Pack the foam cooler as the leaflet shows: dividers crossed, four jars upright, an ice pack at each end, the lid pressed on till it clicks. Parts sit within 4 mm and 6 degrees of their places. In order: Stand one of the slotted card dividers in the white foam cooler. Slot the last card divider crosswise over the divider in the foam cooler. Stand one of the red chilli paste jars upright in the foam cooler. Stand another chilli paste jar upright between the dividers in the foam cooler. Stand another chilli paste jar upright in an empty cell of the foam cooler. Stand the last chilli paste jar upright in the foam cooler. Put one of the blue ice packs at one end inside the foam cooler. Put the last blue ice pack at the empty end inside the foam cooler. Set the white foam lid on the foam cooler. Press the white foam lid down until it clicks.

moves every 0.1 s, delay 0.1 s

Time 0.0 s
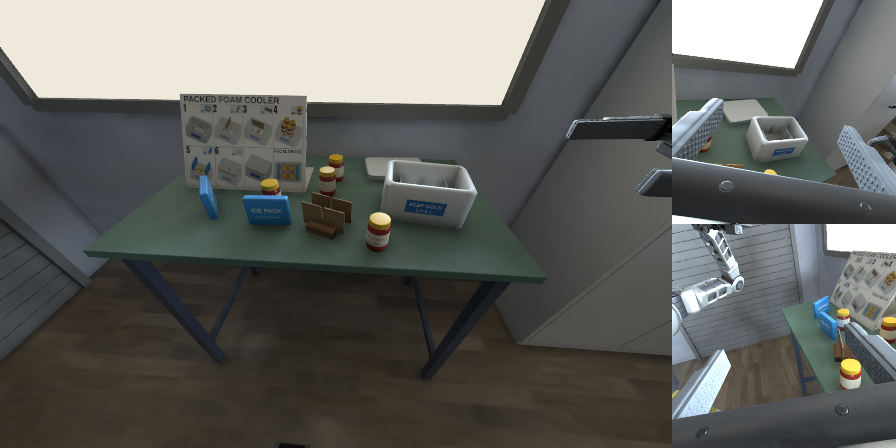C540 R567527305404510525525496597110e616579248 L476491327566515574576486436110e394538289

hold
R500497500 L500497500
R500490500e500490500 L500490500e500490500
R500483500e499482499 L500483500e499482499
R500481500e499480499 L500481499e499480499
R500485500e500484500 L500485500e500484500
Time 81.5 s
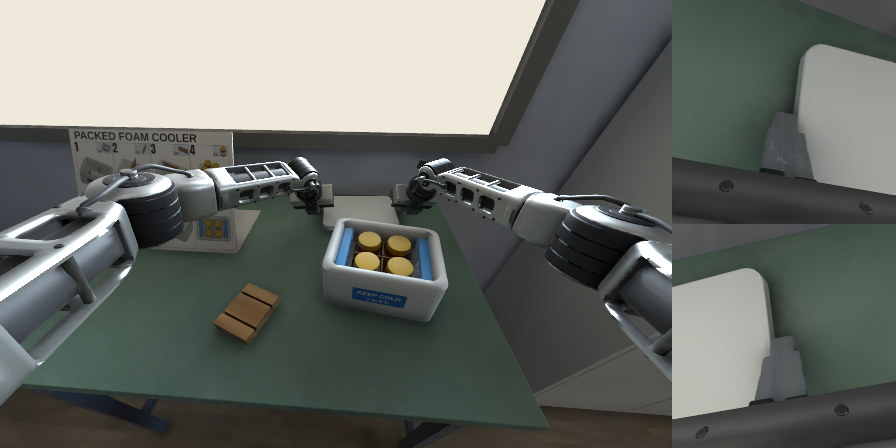C540 R549610393486585552599512507000e580552297 L489609393513585551599488494000e437547309

R498459499 L502459499
R498456497e509474499 L502457498500501500500
R499456492500502500500e512475497 L502456496500502500500
R501461479500503500500e524479491 L504460486500504499500
R502468467500503501500 L505467474500505499500
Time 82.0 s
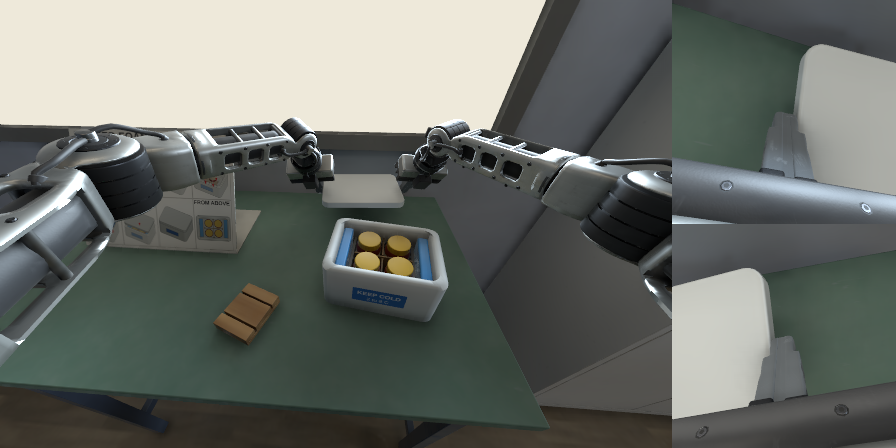C540 R549588391487584552599511506000e585541297 L489588392514585552599489493000e434535310

R503476458500504501500 L506476465500504500500
R503484453500504500500 L506483461500504500500
R503491450499504500500 L506490459500505500500
R503494449499504501500 L505495458499505499500
R503497449500504501500 L506498457499504499500
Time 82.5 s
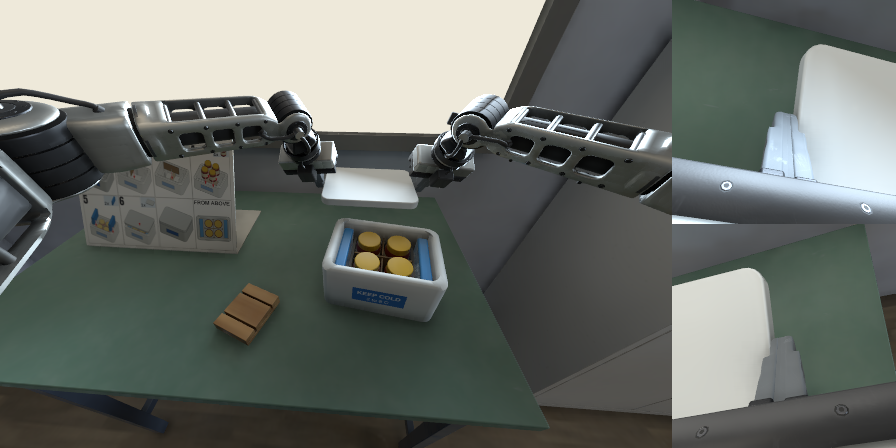C540 R551576368491584553599511499000e604534286 L492576374518584551598489484000e422527306

R504500449500504500500 L506500456500504500500
R504502450499504500500e520497477 L506501456500505500500
R503503450499504501500e519496476 L506503457499505500500
R503505450499503501500e516500477 L506505459499504500500
R503507453500503500500 L506507461500504499500
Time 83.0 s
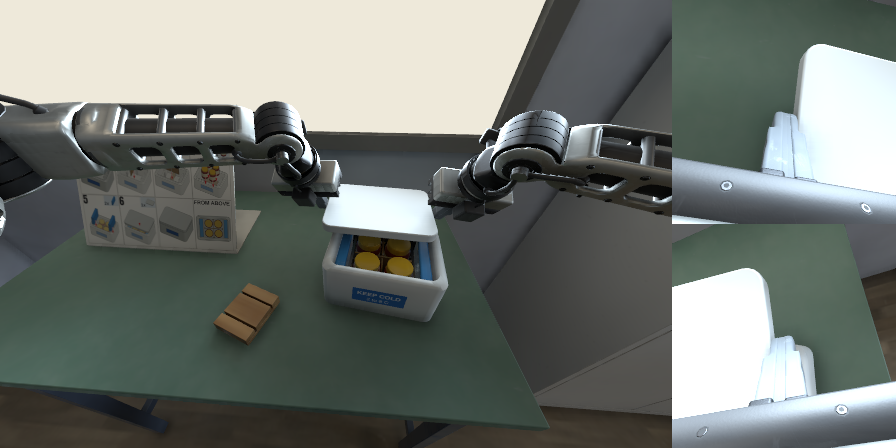C540 R553576341495584554599512491000e617532272 L495576350522584549597489477000e414526302

R502508464500503500500 L504509469500503499500
R501509476499502500500 L502509479499503500500e498500499
R501507488 L502506490
hold
R499500500500500501500
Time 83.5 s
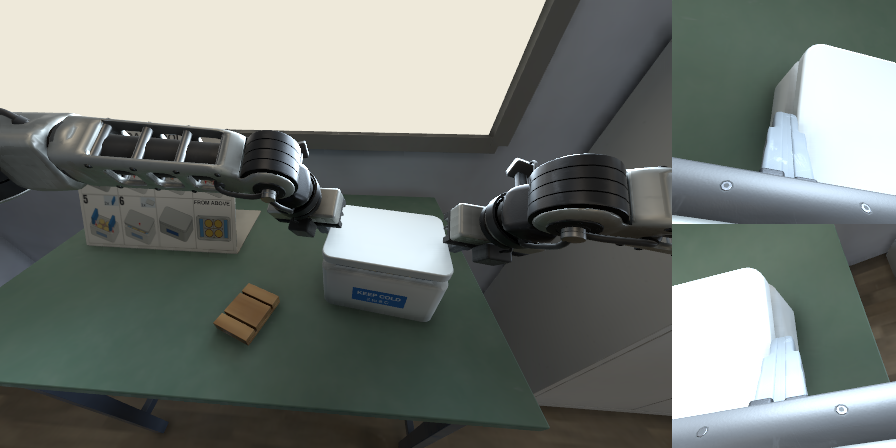C540 R555580324498584554598511486000e622534265 L496580337524584548595489472000e412526301

hold
R498500500 L502500499
R499503500501499500500 L503503498501500499500
R499506501 L504506498
R499506501501499501500 L504507499
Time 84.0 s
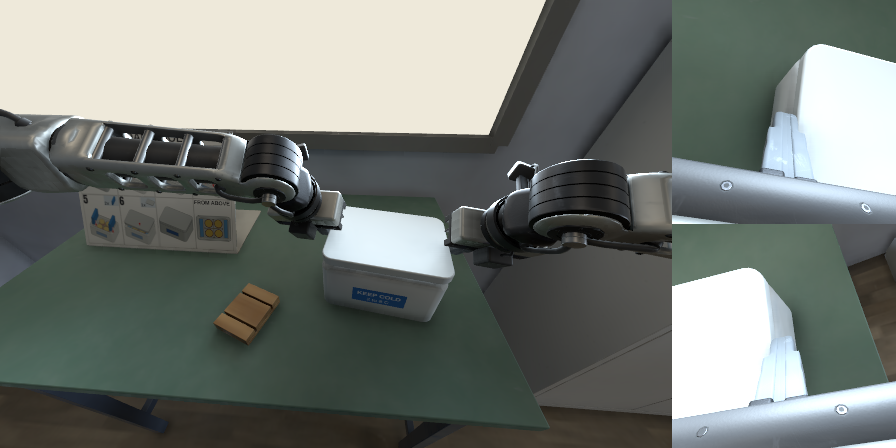C540 R555581324498584554598511486000e622534264 L496581336524584549596489473000e412526301

R498505501 L503506499
R498505500 L503505499
R498505501 L503503499
L503502499
hold
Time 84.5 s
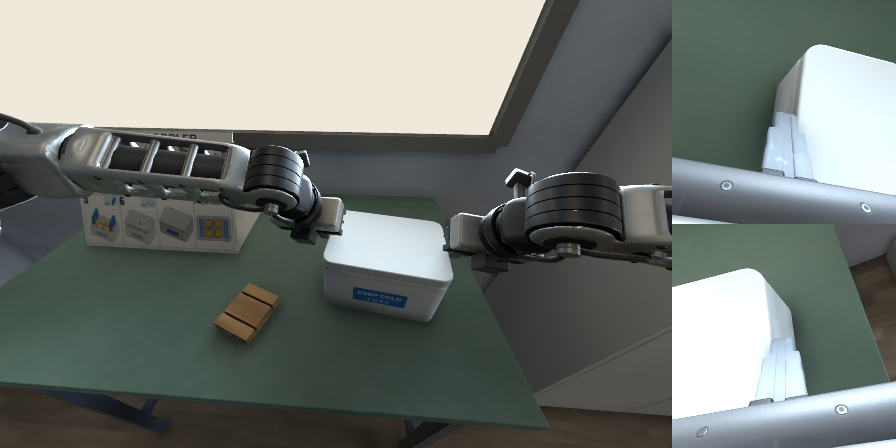C540 R555583324498584555598512486000e622536264 L496583336524584549596489473000e412528302

hold
R502503499 L499502500
R505501499 L496500500
R505490499 L495491501
R502479500 L498480501
R488482505 L512483500
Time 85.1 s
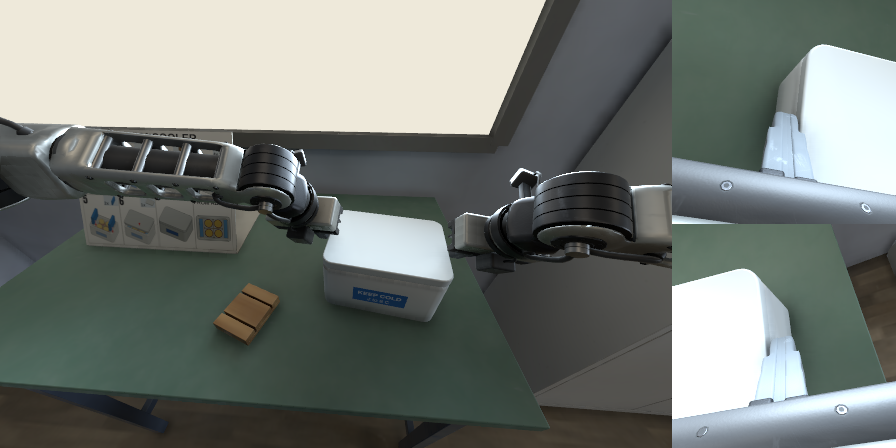C540 R557582323497584554598512487000e623535261 L495582336525584548595488472000e410527301

R476491510499500500500 L525491500499500500500
R477502510 L523502501e523497510
R484508507 L514508500e515500506
R492510503500501500500e494501509 L507509499
R498508501 L502508500
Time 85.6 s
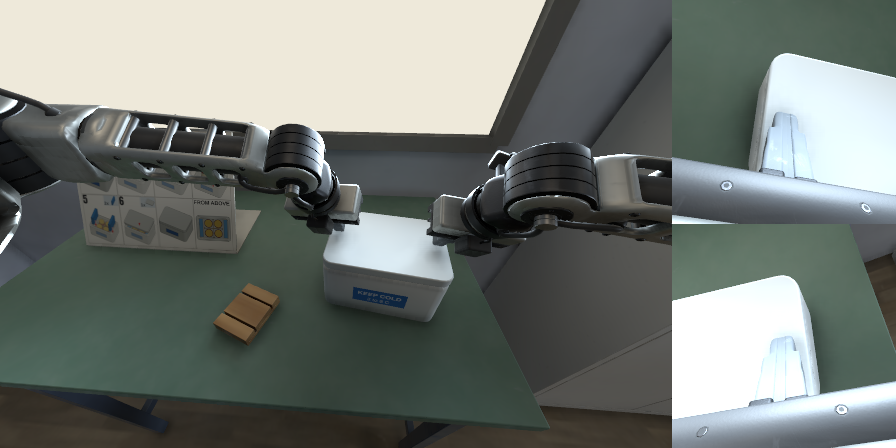C540 R548579327497584554598512487000e617534272 L504579336524584548595488472000e419525304

R499506500 L501507500
R500506500
hold
hold
R501495499 L499494499
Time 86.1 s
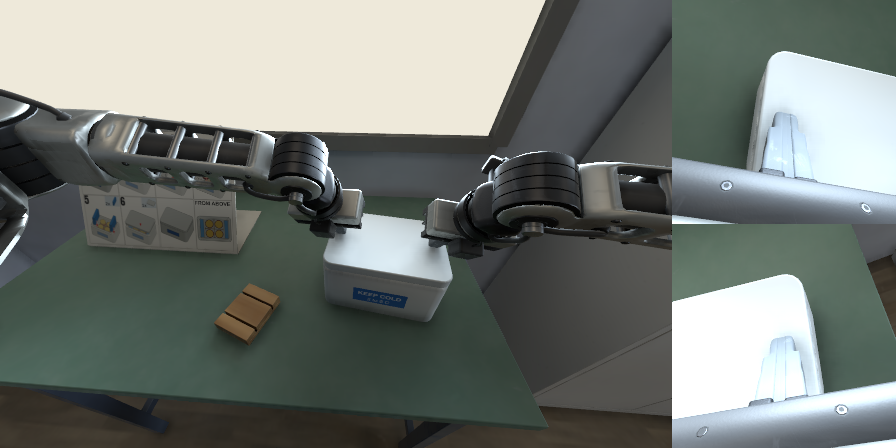C540 R548580328498584555598512486000e617534273 L504580337524584549595488472000e419526305

R503483498 L495481498
R511469494 L483468494
R520465489 L471465489
R525468486 L465469487
R527473486 L465474487
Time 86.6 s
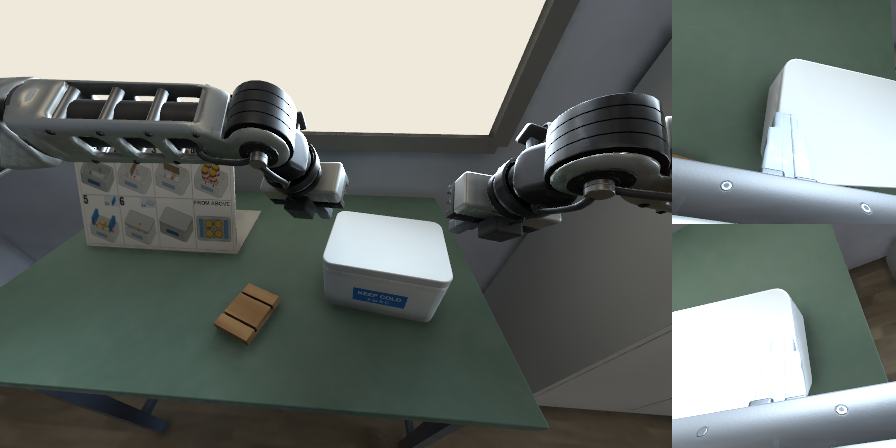C540 R554567324497584554598512486000e620530267 L495566333525584548595488472000e412521300

R522480488 L471481489
R515487491 L479487493
R508494496 L489494497
hold
L500500500
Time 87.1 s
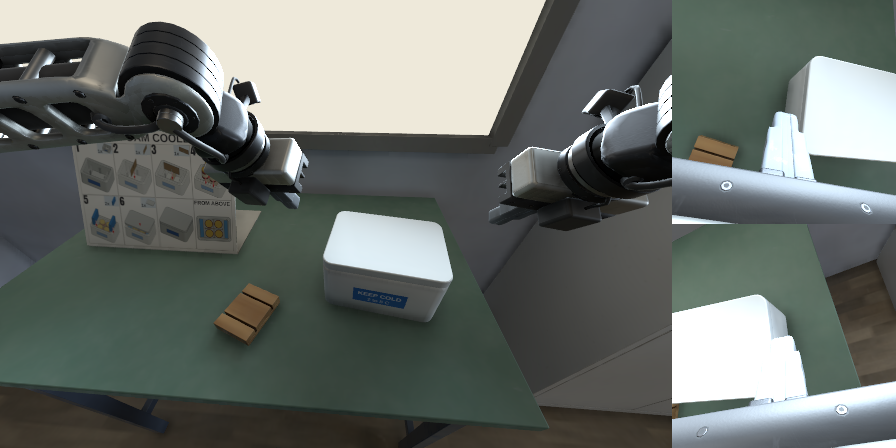C540 R562559319497584554598512486000e626529256 L483559329525584548595488472000e399519291

hold
R500500500500500500540 L500500500500500500540
R500500500500500500540 L500500500500500500540
R500500500500500500535 L500500500500500500532
hold
hold
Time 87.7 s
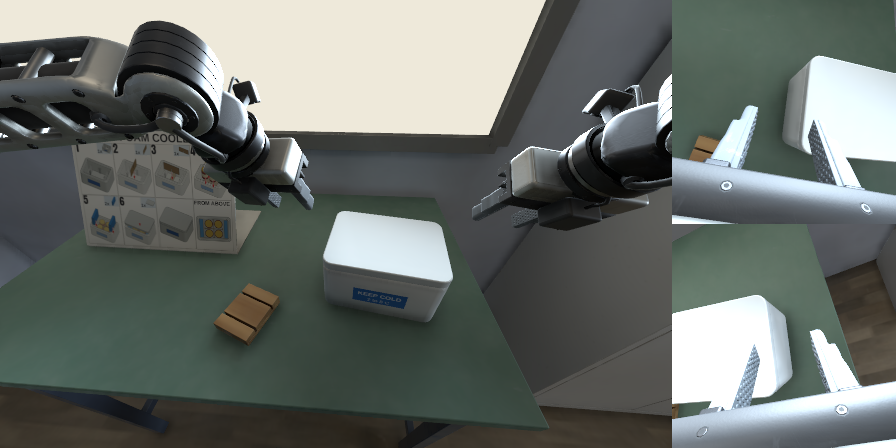C540 R562559319497584554598512486050e626529256 L483559329525584548595488472051e399519291

hold
hold
hold
hold
hold
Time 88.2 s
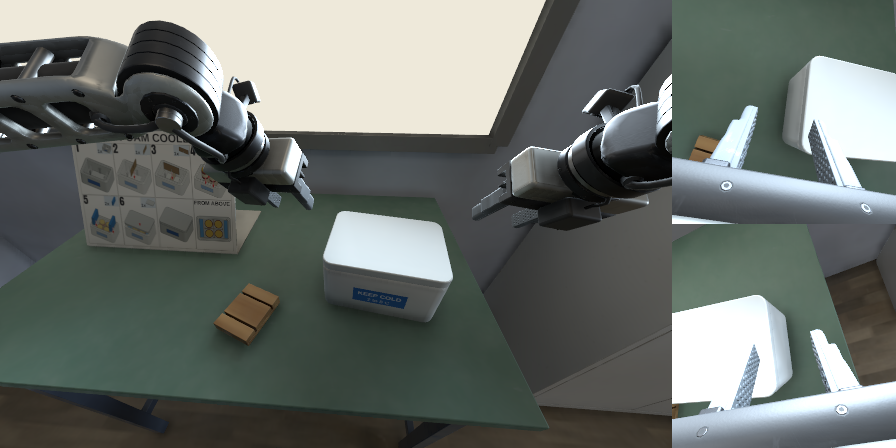C540 R562559319497584554598512486050e626529256 L483559329525584548595488472051e399519291

hold
hold
hold
hold
hold
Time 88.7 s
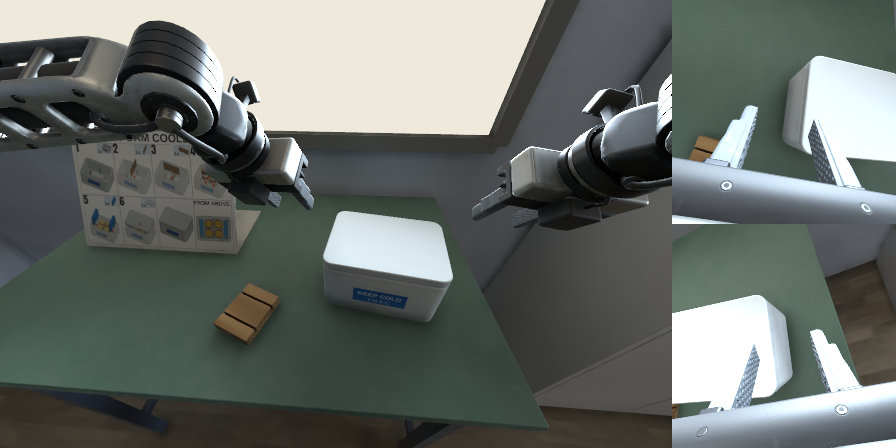C540 R562559319497584554598512486050e625529256 L483559329525584548595488472051e399519291

done
